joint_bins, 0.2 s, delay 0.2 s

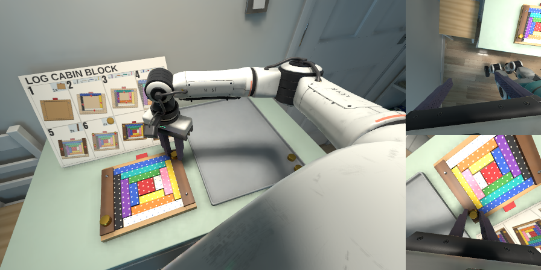R joints 74 36 -82 96 -103 90 -65, 474 -161 48, 0 0 -100, 83 56 0, 35. L joints 33 120 -10 124 126 -96 25, 260 402 307, 0 0 -100, 0 -100 0, 128. Torso joints 357. Base. Head -34 48. Camera 135 -44 524, 55 -38 -74, -56 -83 0

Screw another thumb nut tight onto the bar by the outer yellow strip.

131 128 124 128 131 125 43 69 128 128 128 128 128 128 128 255 128 128 128 128 128 128
